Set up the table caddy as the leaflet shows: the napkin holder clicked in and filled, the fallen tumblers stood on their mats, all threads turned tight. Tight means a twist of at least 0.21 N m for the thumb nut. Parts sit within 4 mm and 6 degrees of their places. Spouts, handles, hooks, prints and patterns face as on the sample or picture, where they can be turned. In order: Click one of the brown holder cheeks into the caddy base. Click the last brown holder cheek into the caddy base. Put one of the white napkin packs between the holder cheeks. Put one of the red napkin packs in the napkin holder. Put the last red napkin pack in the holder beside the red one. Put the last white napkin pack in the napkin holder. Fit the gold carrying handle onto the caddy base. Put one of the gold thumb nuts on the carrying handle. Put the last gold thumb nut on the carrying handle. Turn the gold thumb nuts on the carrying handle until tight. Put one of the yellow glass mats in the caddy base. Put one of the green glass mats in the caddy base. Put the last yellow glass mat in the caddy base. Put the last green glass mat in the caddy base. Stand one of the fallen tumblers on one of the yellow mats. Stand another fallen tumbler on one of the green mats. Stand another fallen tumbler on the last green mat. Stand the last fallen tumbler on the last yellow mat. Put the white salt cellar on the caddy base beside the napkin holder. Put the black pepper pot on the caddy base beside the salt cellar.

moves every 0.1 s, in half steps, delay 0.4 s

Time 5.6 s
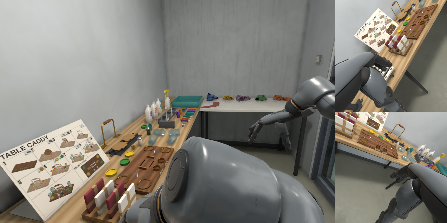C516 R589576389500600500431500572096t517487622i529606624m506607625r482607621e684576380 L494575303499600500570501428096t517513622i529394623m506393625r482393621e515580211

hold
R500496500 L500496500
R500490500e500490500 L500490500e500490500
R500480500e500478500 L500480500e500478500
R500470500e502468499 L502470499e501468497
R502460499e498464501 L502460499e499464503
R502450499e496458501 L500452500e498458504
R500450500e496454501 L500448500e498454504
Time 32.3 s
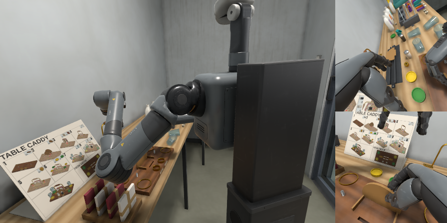C516 R460617465482586452403491520000t517540623i524557625m506555625r487553620e582569475 L429582466500600501507501400096t517513622i529394623m506393625r482393621e455577367

R502496499t500499500i500501500m500501500r500501500 L482496413
R505482507t500499500i500501500m500501500r500501500 L478496404
R509468516t500501500i500499500m500500499r500500499 L477496402
R521462531503504498500t500501499i500499499m500500499r500501500 L478496404
R535466544507508495500t500498499i500503499m500503499r500504500 L478496404
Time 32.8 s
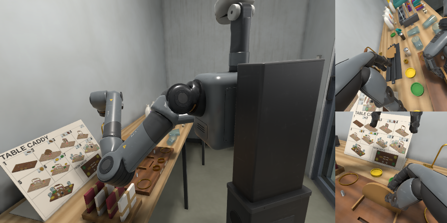C516 R460617465482586452403490520000t517539623i524557625m506555625r487553621e582569474 L427582458500600501507501400096t517513622i529394623m506393625r482393621e458578362

R552478559509514492500t500490500i501510500m500510500r499512500 L477496407
R569488572512518489500t500485501i501514500m500514500 L478496411
R576492576514520488500t500482501i502516500m500517500r499513500e569488530 L483496429
R576492576514522488500t500481500i502517500m500516500r499514501e567486527 L488498450
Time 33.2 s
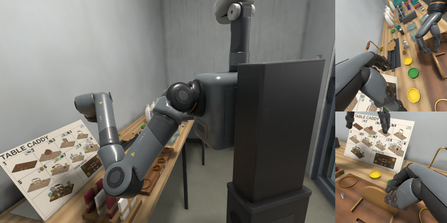C516 R462611468482587453403491521002t517538623i524558625m506556625r487554620e584567477 L421581438500600501507501400096t517513622i529394623m506393625r482393621e467579352

R574492576514522488500t500481500i502518500m500518500r498519501 L493500476
R574492576514522488500t500481500i502518500m500518500r498523500 L497500492
R575492577513522487500t500482500i502517500m500518500r498522500
R575494577513520487500t500484499i501516499m500518500r498520500
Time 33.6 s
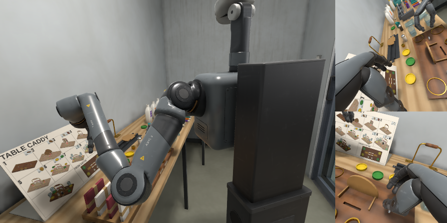C516 R476608482482591463406495533030t517524623i526572624m506570624r486566620e597565483 L417580419500600501507501400096t517513622i529394623m506393625r482393621e473579345

R574492576515520487500t500486498m500514500r499511500 L501500502
R572492574515522487500i501505499r499508499
R574492576514522488500t500496499e545478506
R574492576514522488500
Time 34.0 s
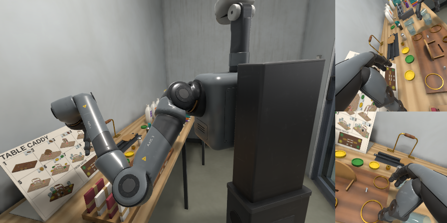C516 R492606499485596475412499548077t517501624i528595625m506593625r483593621e611563487 L416580416500600501507501400096t517513622i529394623m506393625r482393621e474579344

R574492576514522488500
R570494571514520488500
R557494558512516489500
R540496541509512492500
